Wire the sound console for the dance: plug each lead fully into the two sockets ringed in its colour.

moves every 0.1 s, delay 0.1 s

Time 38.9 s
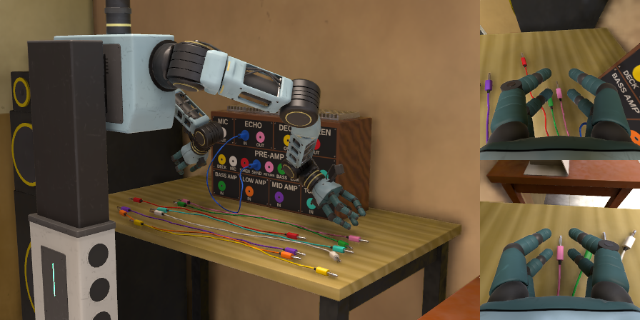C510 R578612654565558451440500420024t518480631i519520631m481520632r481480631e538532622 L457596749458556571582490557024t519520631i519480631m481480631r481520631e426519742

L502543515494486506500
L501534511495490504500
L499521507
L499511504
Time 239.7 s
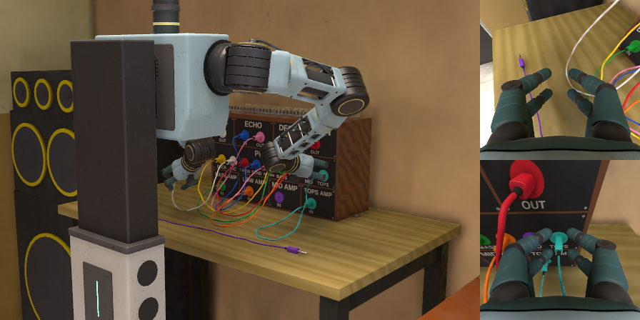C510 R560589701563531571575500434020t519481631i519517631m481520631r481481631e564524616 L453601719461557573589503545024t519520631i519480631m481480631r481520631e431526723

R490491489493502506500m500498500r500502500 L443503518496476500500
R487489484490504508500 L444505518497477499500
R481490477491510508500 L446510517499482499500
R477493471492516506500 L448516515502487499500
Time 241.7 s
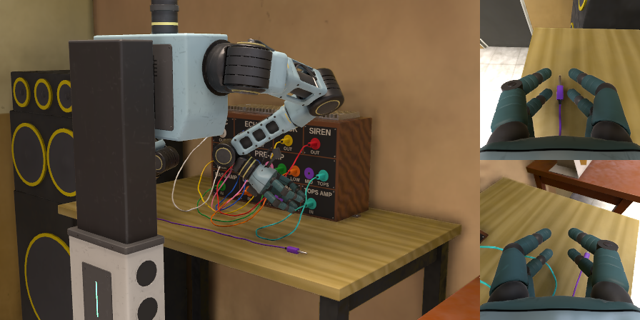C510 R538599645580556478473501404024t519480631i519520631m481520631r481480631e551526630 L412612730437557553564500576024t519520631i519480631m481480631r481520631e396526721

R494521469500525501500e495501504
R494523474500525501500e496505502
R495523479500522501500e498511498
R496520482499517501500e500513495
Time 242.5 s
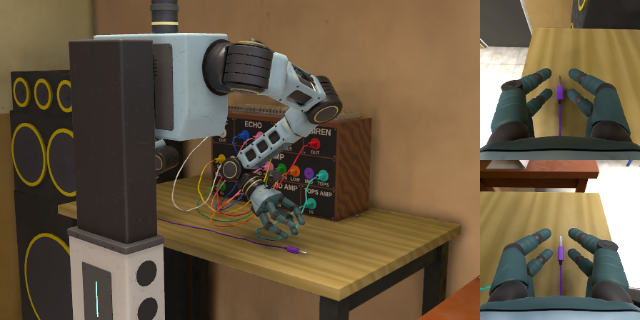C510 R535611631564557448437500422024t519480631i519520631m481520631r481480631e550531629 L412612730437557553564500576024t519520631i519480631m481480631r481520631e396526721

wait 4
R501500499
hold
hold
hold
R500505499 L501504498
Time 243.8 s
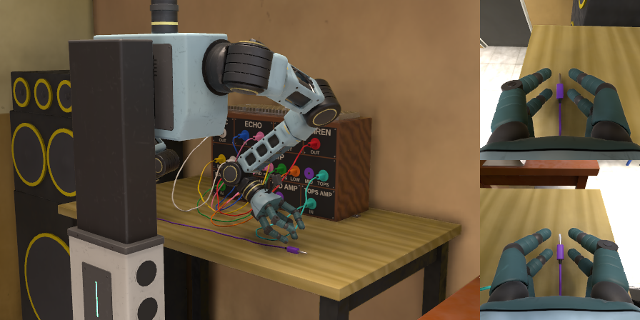C510 R535615630563557448436500423024t519480631i519520631m481520631r481480631e549533629 L412615730437557553564500576024t519520631i519480631m481480631r481520631e398527721

R500513499t500505500i500494500m500494500r500505500 L500513499t500495500i500505500m500505500r500495500
R500507499 L500507499
R500504499t500505500r500505500 Lt500495500i500505500m500505500r500495500e499505498
Rt500505500i500494500m500494500r500505500 L500501499t500494500i500505500m500505500r500495500
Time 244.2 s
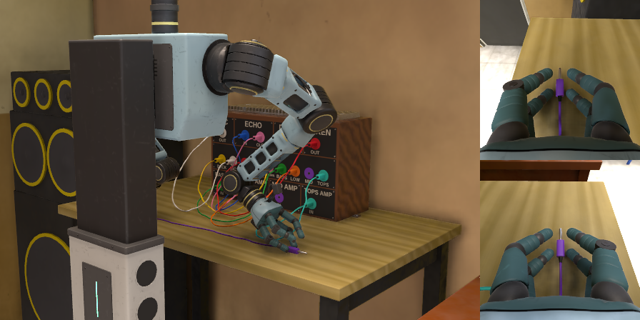C510 R535620631563557448436500423017t519483631i519516631m481517631r481483631e547536629 L412620730437557553564500576018t519517631i519483631m481483631r481517631e401530721

Rt500505500i500494500m500494500r500505500 Lt500495500i500505500m500505500r500495500e494505497
Rt500505500i500494500m500494500r500505500 L500500499t500494500i500505500m500505500r500495500
R500499499t500505500i500494499m500500499r500500499 L500499498t500494500i500505500m500500499r500500499
R499496500t500505500i500494500m500500499r500500499 L502495497t500494500i500505500m500500499r500500499
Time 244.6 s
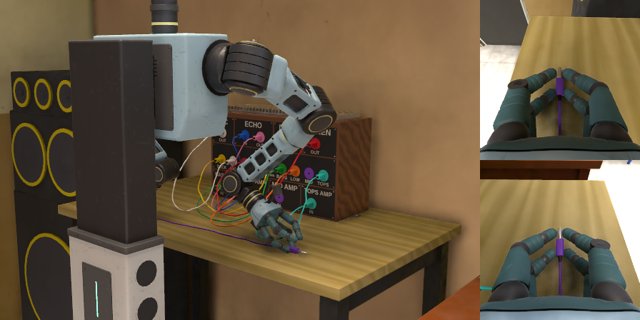C510 R535621631563557448436500423005t519489631i519510631m481513632r481486632e547537629 L412620730437557553564500576006t519510631i519488631m481486632r481513632e400532720

R497490502t500498500i500503500m500498499r500503499 L505489496t500503500i500499500m500503499r500497499
R495481505500497500500m500497499r500504499 L512481495500502500500
R495472508500494500500m500496499r500505499 L520474495500505500500m500504500r500496500
R498463510500487500500m500496499e504473508 L532467498499511500500m500504499r500496499
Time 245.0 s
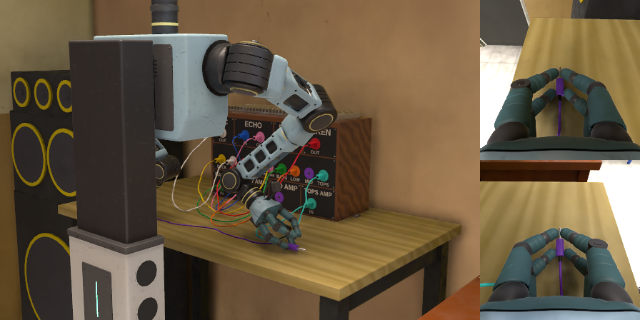C510 R534618632564557448437500422003t519490631i519509631m481514632r481486631e547535629 L413618729438558553565500576003t519509631i519490631m481486631r481514631e399531720

R502456512500482500500m500495499e505465509 L543462502499516500500m500505499
R505451513500478500500r500505499e504457510 L551460504498520501500r500495499
R506450514500476500500m500494498e502449510 L554459504498522501500
R506451517500476500500e499447509 L555461501498523501500m500506498r500495498
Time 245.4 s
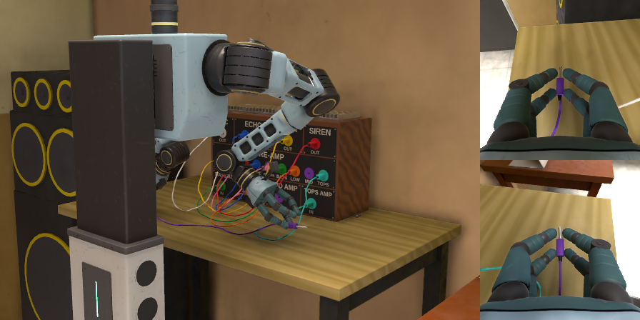C510 R534604636572558461452500412006t519488631i519511631m481513632r481487632e549525632 L426606730447559561576501565006t519511631i519489631m481487632r481513632e402527722

R506454522500475499500m500494498r500506498e493444509 L553465495499523500500r500494498
R507459530500476499500m500494498e489449507 L551473485499524500500
R507464537500475499500m500493498r500507498e489453504 L549480476500524499500m500507497r500494498
R507467542499476499500m500493497 L548486468500525499500r500494497
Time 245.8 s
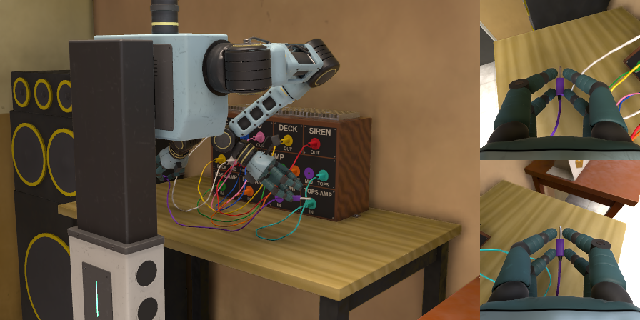C510 R537588644580558484480501402007t519488631i519511631m481513632r481487632e548506635 L445594730465560572591503542006t519511631i519489631m481487632r481513632e409522725

R508469544500475499500 L547488465500525498500m500507497r500493497
R508469545500475499500m500492497r500507497 L546489464500525498500m500507497
R508470545500475499500r500508497 L546489464500525498500m500508497
R509472545500475499500m500492497e507476486 L546489464500524498500r500492497
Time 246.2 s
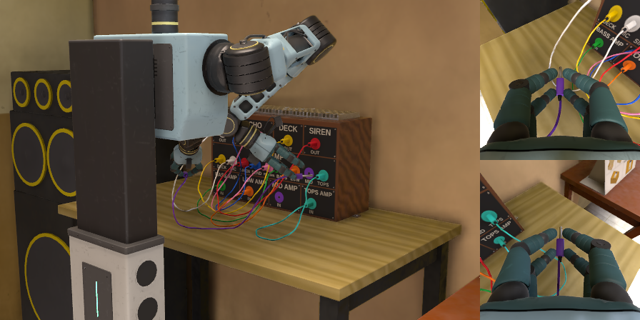C510 R539579658581558504505500400007t519488631i519511631m481513632r481487632e546494634 L460590721485560578598502518006t519511631i519489631m481487632r481513632e421523725

R513477544501475500500r500508497 L546489465499524498500
R520486541501475500500m500491497r500509496 L546490468499524498500
R526496538501475500500 L545492475499523498500m500509497r500491497
R529506535500475500500e519498481 L543498493500521499500
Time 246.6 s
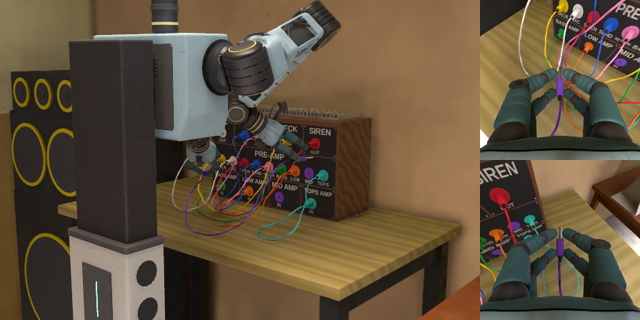C510 R543570676576558530537500407007t519488631i519511631m481513632r481487632e548486629 L478586708511561579599500486006t519511631i519489631m481487632r481513632e434523723

R528515532500475500500m500490496r500509496e527512479 L539505512501518499500m500509496
R523525527500475500500e531527479 L536511529502516499500r500491496
R516532522501477500500r500510496e530535481 L534514539502514499500m500510496r500490496
R505533521501482500500m500489496e518535493 L533515543502514499500
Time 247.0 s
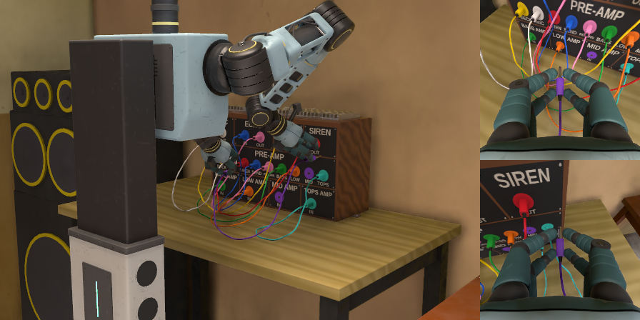C510 R552573689565558550562499421007t519488631i519511631m481513632r481487631e555488623 L493587709529560575593499464007t519511631i519489631m481487631r481513632e438519723

R494530521501487501500 L532516544502514499500
R482525524 L528521541502515499500
R475521525m500489495r500511496 L524527537501515499500m500511496r500489496
R472518526m500488495 L520532528501515499500
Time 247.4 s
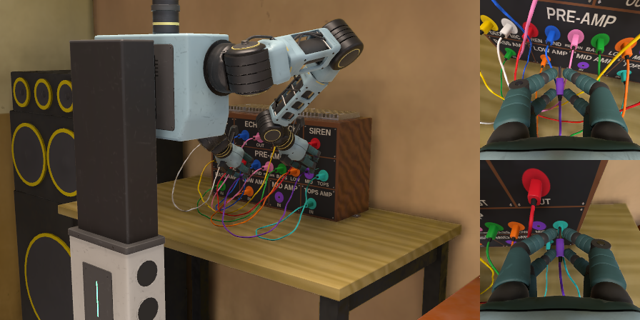C510 R552583697555557561574500433007t519488631i519511631m481513632r481487631e559498623 L505593723541558570586500449007t519511631i519489631m481487631r481513631e435516724

R474515524 L518535517500515500500e499517498
R484510515 L520532503500511500500e504525495
R495504506m500488495r500512496 L524528491
R503499499 L528523482500503500500m500512495r500488495
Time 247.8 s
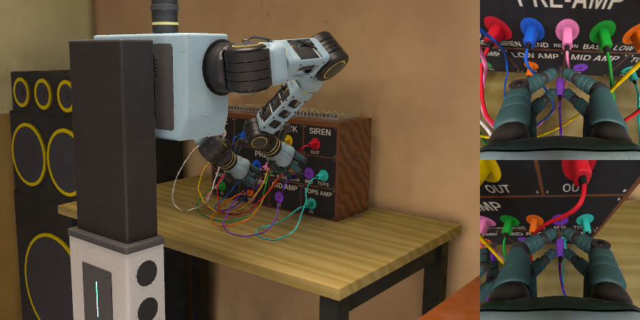C510 R543589705554558561575500433006t519489631i519511631m481513631r481487631e552505631 L512604730553557563577500436006t519511631i519489631m481487631r481513631e435520723

R505497496r500512495 L529519477
R504497496m500487495 L525514480
Rr500513495 L517510485
L507503495m500513495r500488495
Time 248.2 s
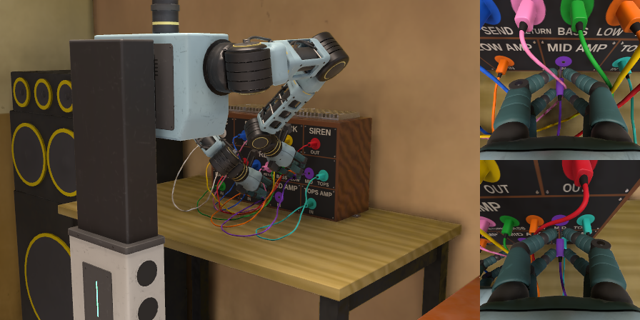C510 R544589705554558561575500434006t519489631i519511631m481513631r481487632e553504631 L522611724554557562575500434006t519511631i519489631m481487631r481512631e444528719

L499498502r500487495
Rm500486494 L496497504
Rr500513494
Rr500514494 Lm500514495
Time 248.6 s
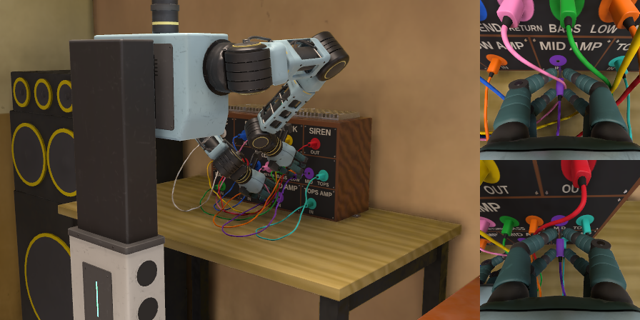C510 R544588705554557561575500434006t519489631i519511631m481513631r481488632e553504630 L523612723554557562575500434007t519511631i519488631m481487631r481512631e445529718

hold
Rm500485494
Lm500514494r500486494
Rr500514494
hold
Rm500484493 L499499500r500485494
Rr500515494
Lm500515494
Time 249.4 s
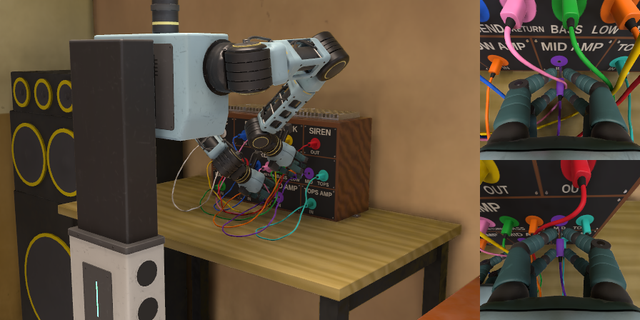C510 R544588705554558561575500434006t519489631i519511631m481513631r481488631e553504630 L523612724554557562575500434007t519511631i519488631m481488632r481513631e444529718

R499499499 Lm500515493
Rr500515493 Lr500484493
Rm500483493
Rr500516493
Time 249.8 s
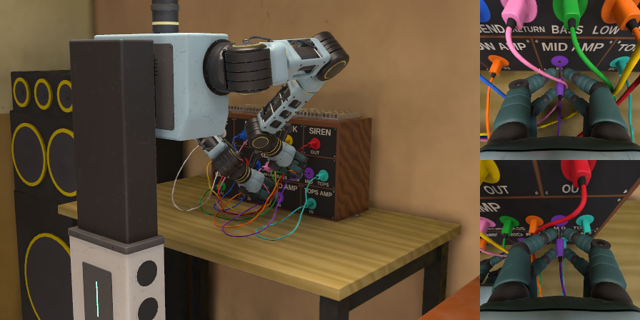C510 R544588705554558561575500434006t519489631i519511631m481513631r481488631e553504630 L523612724554557562575500434007t519511631i519488631m481488631r481513632e444529718

R500500500 L500500501m500515493
R502501502 L502500502
R504502504499500500500m500482492 L503500505500499500500r500483493
R506502507 L506500507
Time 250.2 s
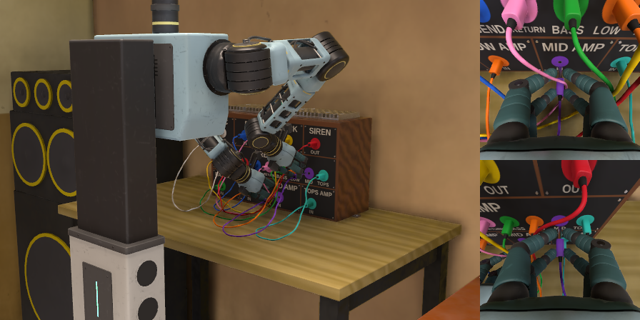C510 R545588705554557561575500434006t519489631i519511631m481512632r481488631e553504631 L523612724554557562575500434007t519511631i519488631m481488631r481513631e444529718

R508501508 L507500508
R508499509 L508499509501500499500m500516492r500483492
R508498509502500498500r500517493 L508499509503500497500
R508497509505500496500e500510501 L508498509506500494500
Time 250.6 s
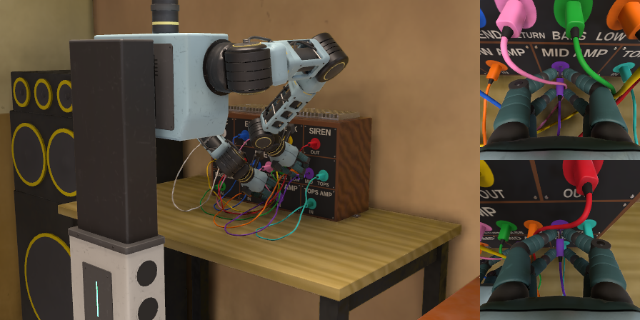C510 R547589708554558561575500434006t519489631i519511631m481512632r481488631e552505631 L525612727554557562576500434007t519511631i519488631m481488631r481512631e445529718

R508498509507500494500m500481491r500517492e501515500 L507498508507500493500m500517492r500483492
R507499507508500493500e502518499 L506498507507500494500
R506500506507500494500e501515499 L505500505e502507497
Le504503497
